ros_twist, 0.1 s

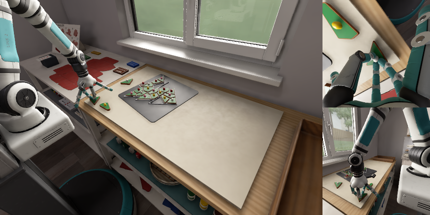R 391 173 40, 0 -7 -100, 12 99 -7, 10, tips 0 -15 147, 113 -37 129, 7 9 147, -7 9 147, -111 -36 131. Base. Camera 49 -716 613, 56 53 -63, 64 -76 -7

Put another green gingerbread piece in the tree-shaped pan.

twist: {linear: {x: 0.002, y: 0.002, z: 0.008}, angular: {x: 0.00, y: 0.00, z: 0.00}}
gripper: {position: 0.000}
thumb: {thumb_x: 0.000, thumb_y: 0.000, thumb_z: 0.000}
index: {index_x: -0.017, index_y: 0.006, index_z: 0.012}
middle: {middle_x: 0.000, middle_y: 0.000, middle_z: 0.000}
ring: {ring_x: 0.000, ring_y: 0.000, ring_z: 0.000}
little: {little_x: 0.013, little_y: 0.006, little_z: 0.017}
cmd_vel: {linear: {x: 0.000, y: 0.000}, angular: {z: 0.00}}
